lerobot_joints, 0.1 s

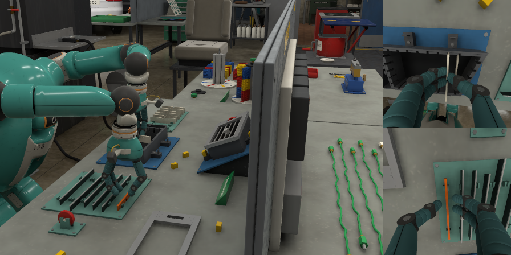R joints 118 77 -88 77 -75 90 25, 580 -363 42, -5 0 -100, -100 1 5, 19, tips 0 -19 145, 12 17 147, -12 17 147. L joints 128 28 -77 73 -77 99 -17, 506 -52 75, -5 8 -99, -2 -100 -8, 0, tips 0 7 144, 12 -6 146, -12 -6 146. Torso joints 372. Base. Camera 972 -1312 554, -21 92 -32, 97 22 0
{"right_j1.pos": 118.4, "right_j2.pos": 77.4, "right_j3.pos": -88.1, "right_j4.pos": 77.1, "right_j5.pos": -75.0, "right_j6.pos": 90.0, "right_j7.pos": 25.3, "right_grip.pos": 15, "right_thumb_x.pos": 0.0, "right_thumb_y.pos": -18.7, "right_thumb_z.pos": 145.5, "right_index_x.pos": 11.5, "right_index_y.pos": 17.5, "right_index_z.pos": 146.5, "right_middle_x.pos": -11.5, "right_middle_y.pos": 17.5, "right_middle_z.pos": 146.5, "left_j1.pos": 128.5, "left_j2.pos": 28.2, "left_j3.pos": -77.0, "left_j4.pos": 73.0, "left_j5.pos": -76.6, "left_j6.pos": 98.8, "left_j7.pos": -17.5, "left_grip.pos": 0, "left_thumb_x.pos": 0.0, "left_thumb_y.pos": 7.5, "left_thumb_z.pos": 144.5, "left_index_x.pos": 11.5, "left_index_y.pos": -6.4, "left_index_z.pos": 146.0, "left_middle_x.pos": -11.5, "left_middle_y.pos": -6.3, "left_middle_z.pos": 146.3, "t1.pos": 371.8, "forward.pos": 0.0, "left.pos": 0.0, "turn_left.pos": 0.0}

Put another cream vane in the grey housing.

{"right_j1.pos": 118.4, "right_j2.pos": 77.4, "right_j3.pos": -88.1, "right_j4.pos": 77.1, "right_j5.pos": -75.0, "right_j6.pos": 90.0, "right_j7.pos": 25.3, "right_grip.pos": 15, "right_thumb_x.pos": 0.0, "right_thumb_y.pos": -19.1, "right_thumb_z.pos": 145.5, "right_index_x.pos": 11.5, "right_index_y.pos": 17.6, "right_index_z.pos": 147.0, "right_middle_x.pos": -11.5, "right_middle_y.pos": 17.6, "right_middle_z.pos": 147.0, "left_j1.pos": 128.4, "left_j2.pos": 29.4, "left_j3.pos": -77.3, "left_j4.pos": 76.7, "left_j5.pos": -78.2, "left_j6.pos": 97.0, "left_j7.pos": -15.1, "left_grip.pos": 0, "left_thumb_x.pos": 0.0, "left_thumb_y.pos": -15.2, "left_thumb_z.pos": 130.6, "left_index_x.pos": 11.5, "left_index_y.pos": 12.2, "left_index_z.pos": 136.5, "left_middle_x.pos": -11.5, "left_middle_y.pos": 13.2, "left_middle_z.pos": 135.8, "t1.pos": 371.8, "forward.pos": 0.0, "left.pos": 0.0, "turn_left.pos": 0.0}
